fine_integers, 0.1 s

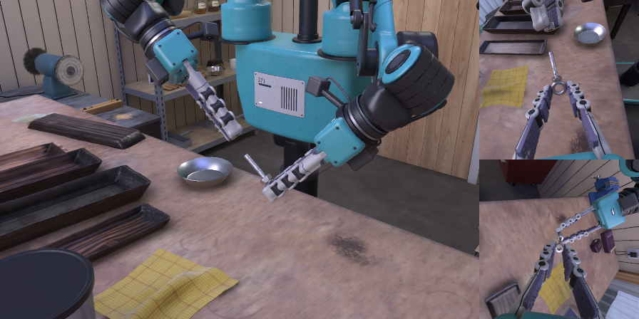R 615 313 178, -17 65 -74, 49 71 51, 15. L 598 406 99, 19 -68 -71, -97 -26 0, 30. Camera 1124 826 443, -66 -63 -41, -68 73 -3
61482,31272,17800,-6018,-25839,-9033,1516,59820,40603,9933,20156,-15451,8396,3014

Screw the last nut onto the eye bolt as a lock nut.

61974,32055,16494,-5653,-25518,-9735,31,59784,40637,9957,20137,-15450,8408,2043
